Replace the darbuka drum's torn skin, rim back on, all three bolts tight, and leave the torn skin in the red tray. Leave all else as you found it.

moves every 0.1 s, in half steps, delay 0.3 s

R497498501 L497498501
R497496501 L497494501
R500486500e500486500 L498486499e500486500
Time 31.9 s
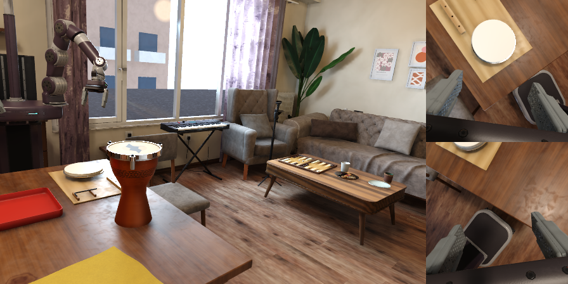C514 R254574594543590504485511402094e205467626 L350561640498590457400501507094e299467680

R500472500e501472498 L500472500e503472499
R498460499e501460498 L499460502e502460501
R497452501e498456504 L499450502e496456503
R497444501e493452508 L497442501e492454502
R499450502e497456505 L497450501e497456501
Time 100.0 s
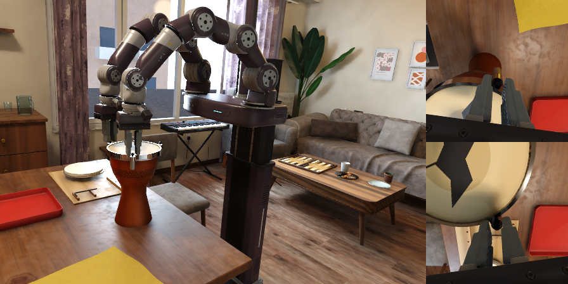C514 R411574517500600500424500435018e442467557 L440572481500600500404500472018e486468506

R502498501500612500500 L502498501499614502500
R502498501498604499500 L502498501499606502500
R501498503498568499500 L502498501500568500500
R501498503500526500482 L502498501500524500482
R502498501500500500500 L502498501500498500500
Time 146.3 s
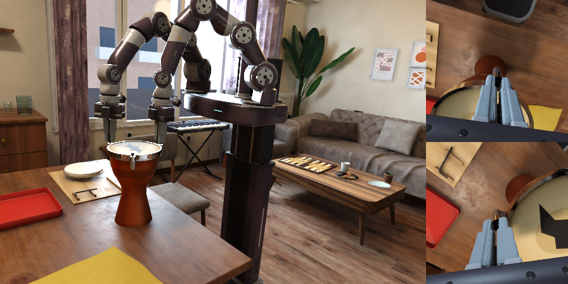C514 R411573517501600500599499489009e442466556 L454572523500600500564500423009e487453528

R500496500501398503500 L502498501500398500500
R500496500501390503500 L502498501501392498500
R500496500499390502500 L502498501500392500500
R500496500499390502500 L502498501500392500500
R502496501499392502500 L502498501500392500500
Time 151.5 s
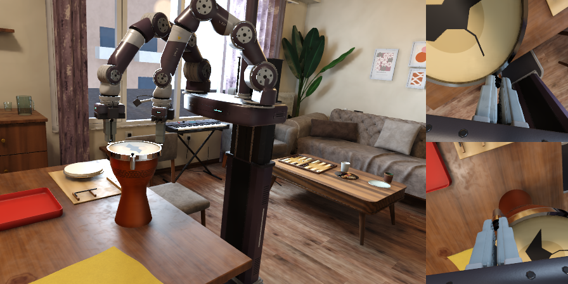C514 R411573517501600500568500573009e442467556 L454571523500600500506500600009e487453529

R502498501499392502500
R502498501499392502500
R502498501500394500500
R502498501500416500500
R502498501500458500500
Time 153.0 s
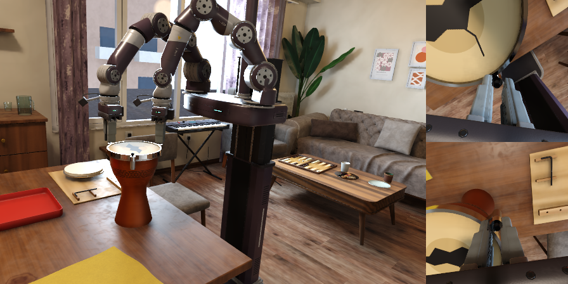C514 R411573517500600501435500576017e442466556 L454571523500600500507500600017e487453529

R504470502500590500500 L503480499499608502525
R502476505495558502500 L504488500499586502500
R500490512489524508500 L504496502496562503500
R497496521481512514500 L504500502494566503500
R495494529472514521500 L504500502491582504500
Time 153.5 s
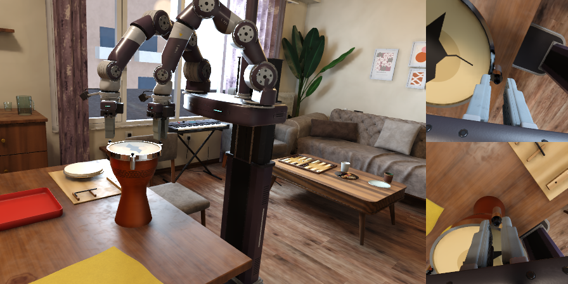C514 R411568517500600500496500600017e443462558 L454567523499600500576501565042e490450529

R493490537464518528500 L503500504490592506500
R491490545460520531500 L503498504488594505500
R492488548459520532500 L504498502487594502500
R490488547457520533500 L504500500486594501500
R490488547457520533500e499506527 L504502502484592500500
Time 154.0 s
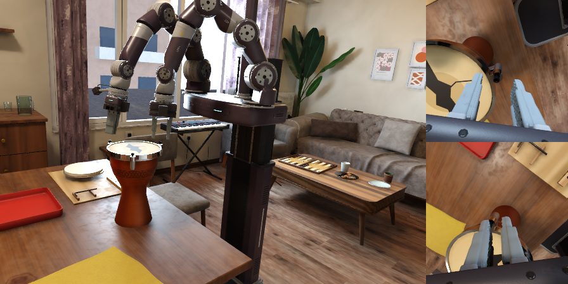C514 R409567524481595477509525596017e448454569 L454568523494600495600506499042e491449531

R490486547457520533500 L504500502482592499500
R495488545458514530500 L504500502481592497500
R506494540462508523529 L505500503481592497500
R523504529467494509500 L505500503480590496500
R538512519473480499500 L505500503478592495500
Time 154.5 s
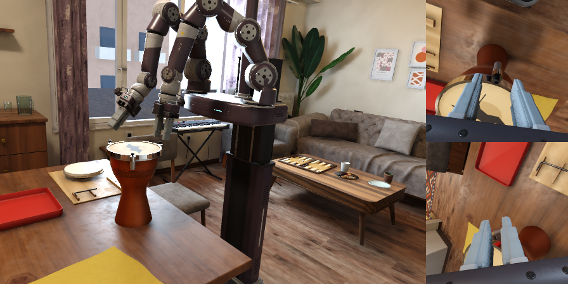C514 R407564537450571450512563577017e448456577 L455568523487598488563499422042e492449533

R551522507476466489500 L505500503476590494500
R561528502478456481500 L506500501476590494500
R568528501478450478500 L504500500475590491500
R568526501477450480500 L504500500474586490500e502502508
R563526503477456483500 L504500500477570492500
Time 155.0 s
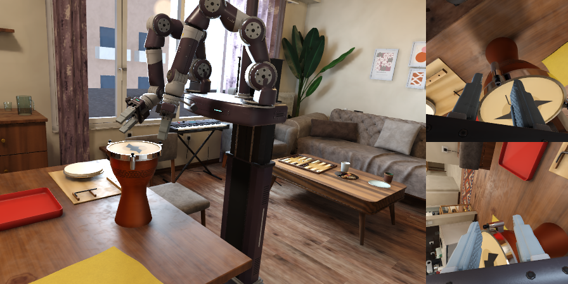C514 R416567542459554426503582558046e437467585 L455568524480596482484479404042e496450536

R553522504480462487500 L504500500483550493500
R537514502485470490500 L504500500490526497500
R524510502491480495500
R513506501496490498500
hold
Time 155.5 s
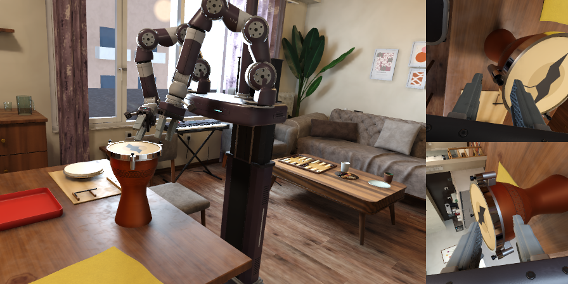C514 R432572542498540409499591540046e425481594 L455569524475594478429466438042e497450537

hold
hold
L499506497
L494516494
L489524491
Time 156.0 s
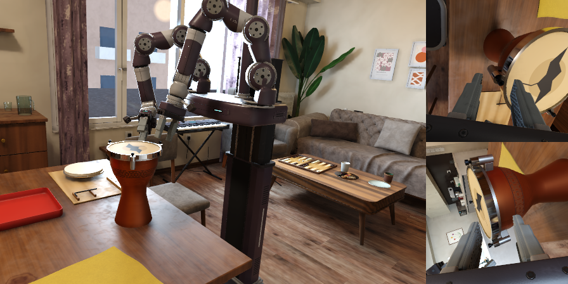C514 R434573542505538408498593538046e424483595 L455569524474594477429466439042e497450538

L487528491501500503500
L492522493
L497512496
L501504498
hold
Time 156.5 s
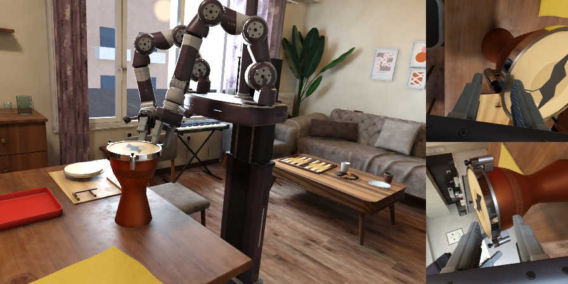C514 R434574542505538408498593538046e424483595 L452575522474594477429465439042e494457536

hold
hold
L502500501500500500460
L502500501500500500460
L506502501500500500466
hold
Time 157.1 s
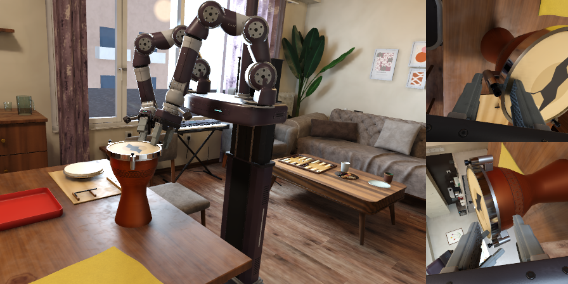C514 R434574542505538408498593538046e424483595 L452576522473594477429465439042e494457536

hold
hold
L503500499
L503496499
L503488499
L503478499
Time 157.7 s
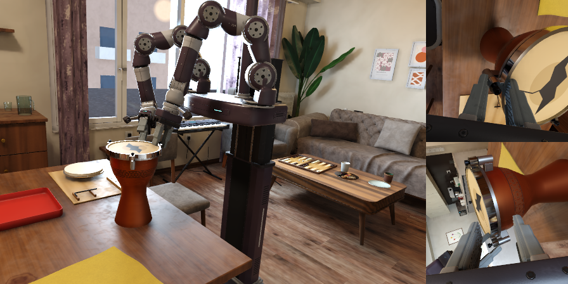C514 R434574543505538408498593538046e424483595 L452575522473593477429464439027e494457536

L502464501
L504456502
L502458501
L502468501
L501482498
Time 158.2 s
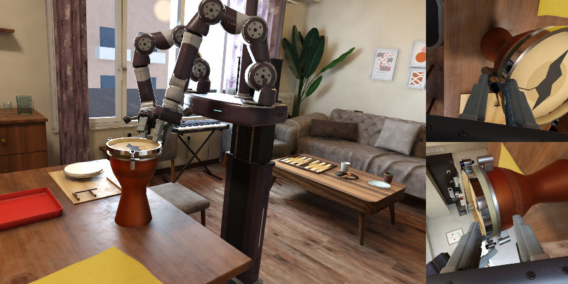C514 R434573542505538408498593538046e424483595 L452570522474594478429465439027e495451536

hold
hold
L502496501
R504498500499500502476 L503496499
R505500496496500500500 L506494489499498502500
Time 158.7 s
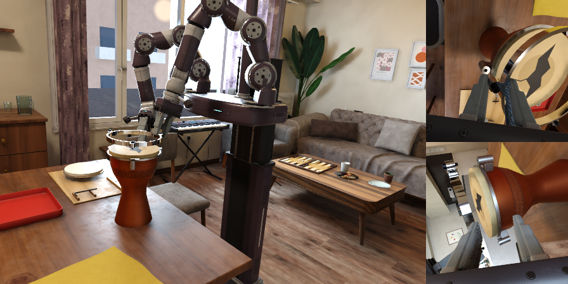C514 R434574542505538408498593538046e424483595 L452565522474594478429466439026e496448536

R503504490489500499500 L508492477499492502500
R503508481479500500500 L514490455499484502500
R507514474470502500500 L518490435499478502500
R509516471467502498500 L525488418500474500500
R510514469465500497500 L533488407500470500500
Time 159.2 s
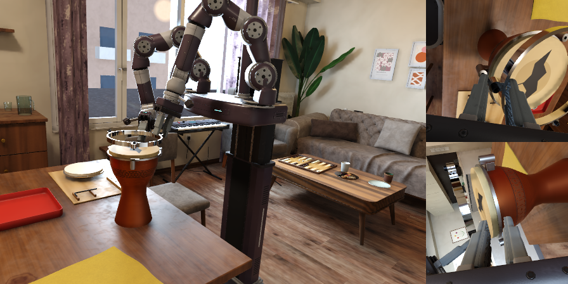C514 R434575540505530405498595530022e423489594 L454564517475594476433466434026e497447533

R509510471471500498500 L540490403497468501500
R507506474479500497500 L546490404497466501500
R505502478487500499500 L553492408497466501500
R505500482493502501500 L558494411497466501500
R503498486 L561496415497466501500
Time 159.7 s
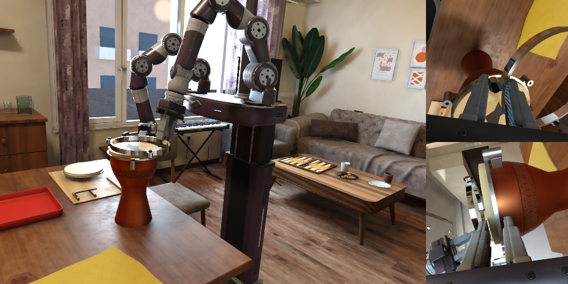C514 R435578533506504400501600504022e422508588 L463563493483594472453467418026e500445520

R503498490 L563496418496468500500
L562496429496470500500
R503498499500500500478 L554494443498474499500
L539494458498482499500
R501500498 L524496472496490500500
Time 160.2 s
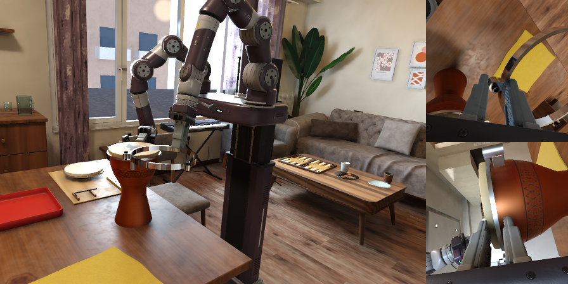C514 R436578529505501400501600501021e424510584 L479563471491594468479467408026e507446508

L512496486496494500500
hold
hold
hold
hold
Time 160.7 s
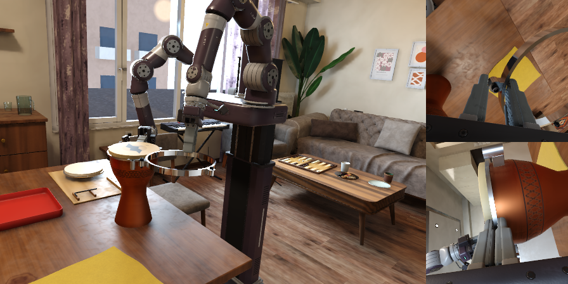C514 R436578530505501400501600501005e424510584 L486563465495594467489467406026e510446505

hold
L498494499
hold
L501496498
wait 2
R501496498
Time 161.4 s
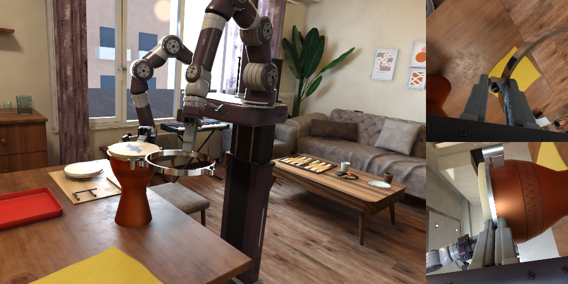C514 R436578530505501400501600501005e424510584 L485563465495594467488467406026e509446505

R501490498
R503482499
R503474499
R496464498500502500500
R487458499500506500500
R465460501500512500500
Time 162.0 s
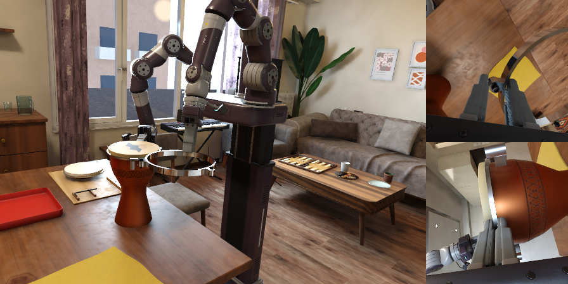C514 R436576530505502400501600502005e424507584 L485563465495594467488467406026e509446505

R441466504502520501500
R415476505504530500500
R394486505504536500500
R386492508504538500500
R383492509504538500500
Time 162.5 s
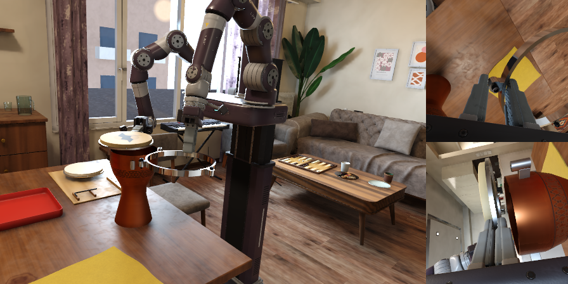C514 R426568529493504400501600504005e423496586 L485563464495594467488467406026e510446505

R383492509505536498500
R382494506505534498500
R386498499509534496500
R391502490514532492500
R395508479519528486500
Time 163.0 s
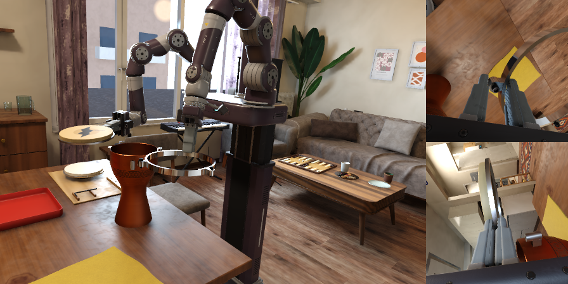C514 R395566531462509408504600508005e421492586 L485563464495594467488467406026e510446505

R398514469522526480500
R402518462526526478500
R405518461526528478500
R415516464524526481500
R430512470519522486500
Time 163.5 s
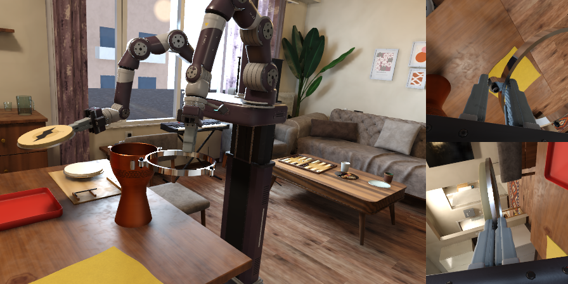C514 R366569526442528423519596521005e420487579 L485563465495594467488466406026e510445505

R452508480515516490500
R472504489510510494500
R489500494
R498498499501502498500
hold
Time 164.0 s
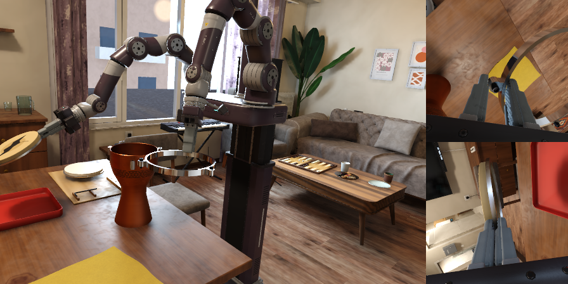C514 R346574518435549442537587532005e420489572 L485563464495594467488467406026e510445505

hold
R502498501499500502500
R502504501 L500502500
R502516501e496520498 L502516501e491516495
R502528501e496530498 L502526501e490526492
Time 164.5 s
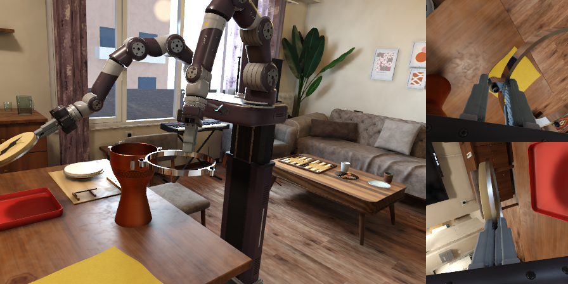C514 R345574517435550444538586533005e420489571 L485563465495594467488467406026e510445505

R504528502e496530498 L502526501e495528497
R502522501e498526499 L502520501e499524502
R504518502e500524500 L502516501e501522503
R503520504e500526500 L502518501e499524502
R501520503e500526500 L502520501e499526502
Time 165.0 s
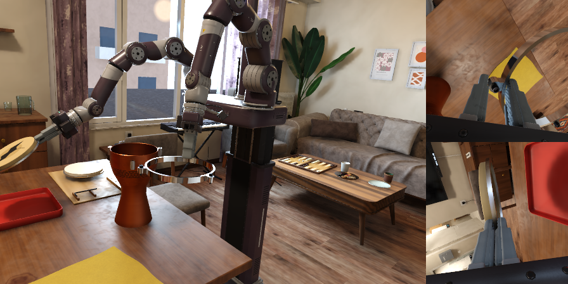C514 R345580517434550443538587533005e419495571 L485568464495594467488467406026e508451504

R502522501e498528499 L502522501e499526502
R502520501e500526500 L500520500e499524502
R502522501e500526500 L502520501e499524502
R502520501e500524500 L502518501e499524502
R504518502e500524500 L502518501e499522502
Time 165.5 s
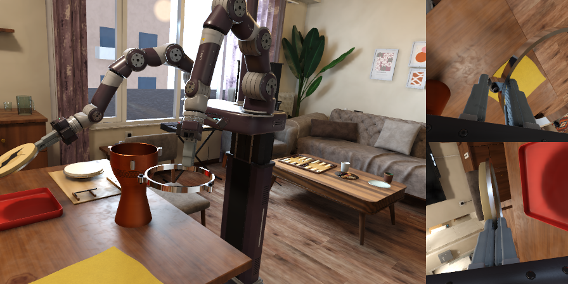C514 R345586517434550443538587533005e419501571 L485575464495594467488466407026e508457504

R504518502e500522500 L502516501e499522502
R502518501e498522499 L502516501e499522502
R502518501e498522499 L500516500e499522502
R502518501e500522500 L500518500e499522502
R502520501e500526500 L502520501e499524502
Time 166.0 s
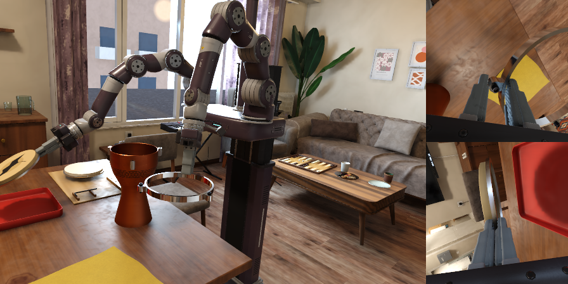C514 R346592517434550443538587533005e419507571 L485580465495594467488466407026e508463504

R502518501e500524500 L502518501e499522502
R502516501e500522500 L502516501e499520502
R502518501e500524500 L502516501e499522502
R501520503e500526500 L502518501e499524502
R501520503e497524501 L502518501e499524502
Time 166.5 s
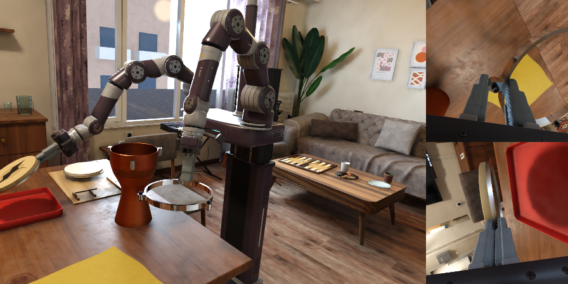C514 R345598517434550443538587533005e419513571 L485586464495594467489466407026e508469504

R502516501e498522499 L502518501e499522502
R504518502e500524500 L502518501e499522502
R502518501e500524500 L502516501e499522502
R502518501e498524499 L500516500e499522502
R502516501e500522500 L500514500e499520502
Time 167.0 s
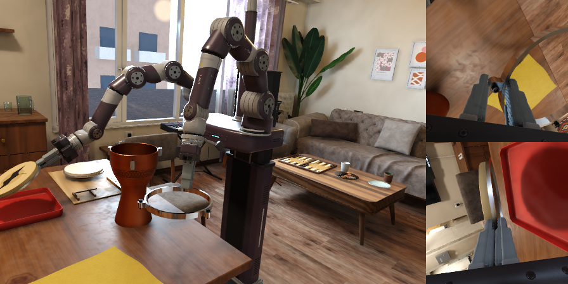C514 R345603517434550443538587533005e419519571 L485592465495594467488466407026e508475504

R502510501e500516500 L502508501e501514503
Re500508500 Le503508504
hold
hold
hold
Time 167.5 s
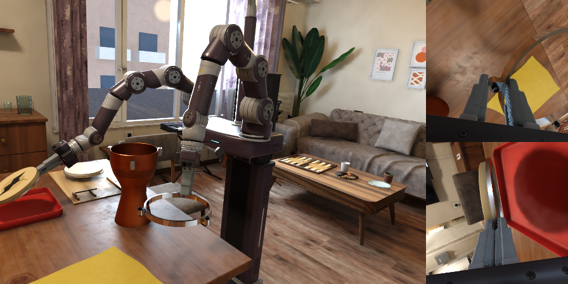C514 R345608517434550443538587533005e419523571 L485596465495594467488466407026e509479504

R498510499
R493524496
R486536492
R485540490
R487534491500502500500
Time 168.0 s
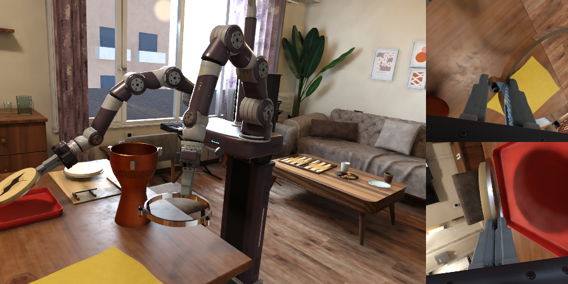C514 R344610516434550443538587533005e419525571 L485596465495594467489466406026e509479504

R490522492
R494512494
R496508495500500500533
R498508499
R504510502501500498500
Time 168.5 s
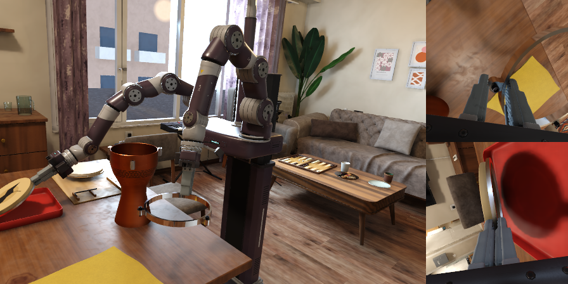C514 R341618514434550444538586533005e417535569 L485596465495594467488466406026e509479504

R506520506505500496500
R508528507506500494500
R508534507507500492500
R508536507507500492500
R508538507507500492500
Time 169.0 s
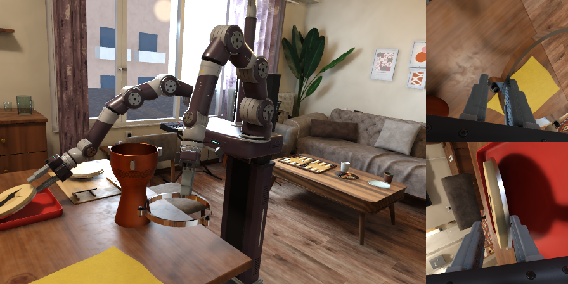C514 R341623514436554445541584535038e417539569 L485596465495594467488466406026e509479504

R508536507507500492500
R506530506507500492500
R506526506506500494500
R505520503505500496500
R504510502
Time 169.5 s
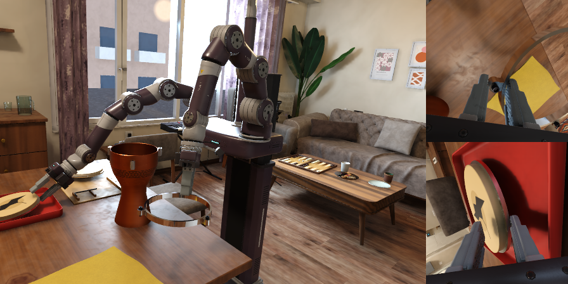C514 R342633515440562449547579540038e417545569 L485596465495594467488466406026e509479504

R504502502501500498500
R505496503
R510488508
R512478511
R516462513
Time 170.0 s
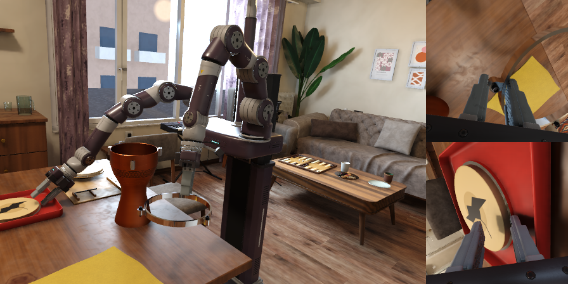C514 R343636516442564450549577542038e416547568 L485596465495594467488466406026e509479504

R521448516
R523436520
R525430525
R523436540499500502500
R523450558496502503500
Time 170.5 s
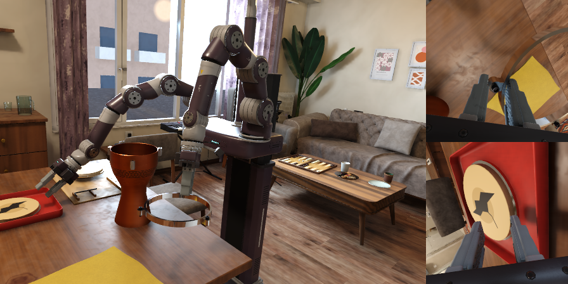C514 R347626520442564450549577542038e417533570 L485596465495594467488467406026e509479504

R524468580496502503500
R524480598495504504500 L500496500
R522486606494504506500
R522488608493506508500
R523488611493506508500
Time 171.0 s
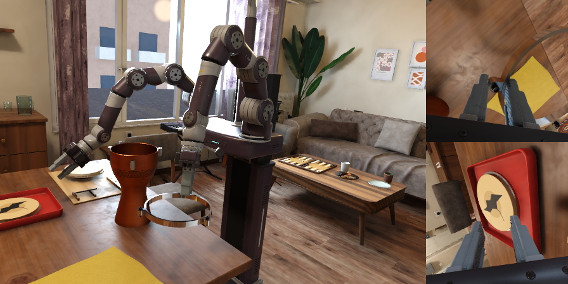C514 R354614536439561450547579539038e419517579 L485596465495594467488467406026e509479504

R523488611493508508500
R523488611495510509500
R524492609495510509496
R523496611496508507500
R524502609
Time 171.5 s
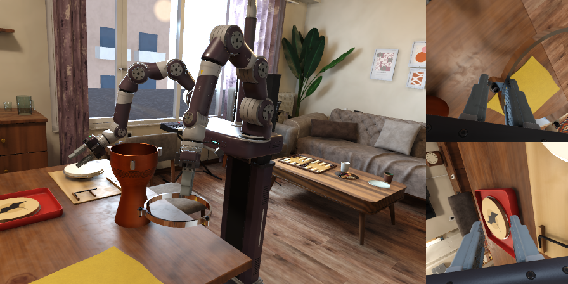C514 R360611565432554451544584531038e418513597 L485596465495594467488467406026e509479504

R524510609
R525516608497500501500
R526516610496500503500
R527514609497500505500
R527514609497500505500
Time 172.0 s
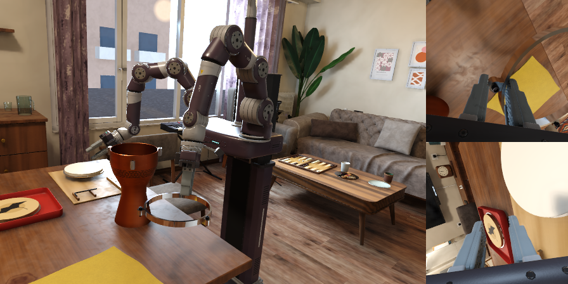C514 R366613593428550452542586527034e419515620 L485596465495594467488467406026e509479504

R525514608497500505500
R523514602496502507500
R522512592498504508500
R517508569498504508500
R512504545
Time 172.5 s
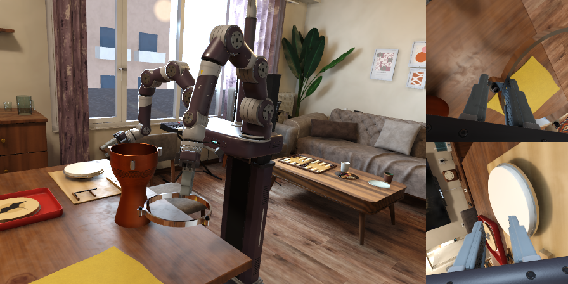C514 R372617621426544450537590524034e426523644 L485596465495594467488466406026e509479504

R506500522
hold
hold
hold
R503498499499500502500
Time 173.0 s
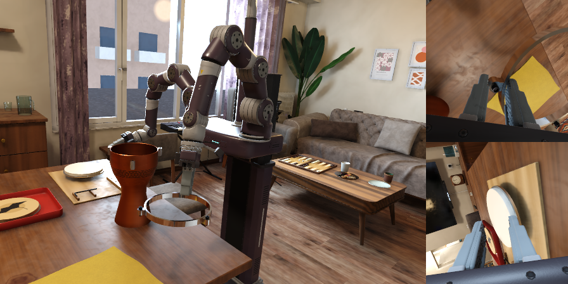C514 R374618632424541451535591522034e430526652 L485596465495594467488466407026e508479504

hold
R501504494
R500510484499500502500
R499520470498500504500
R499528461497502505500
R499534452496500507500
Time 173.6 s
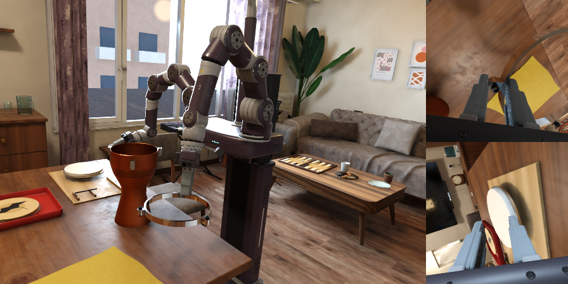C514 R374619631423540450534591522034e429528652 L485596465495594467488466407026e508479504

R499536449495500509500
R497536448493500508500
R498534451494500506500
R493526459495500504500
R490518469497500505500
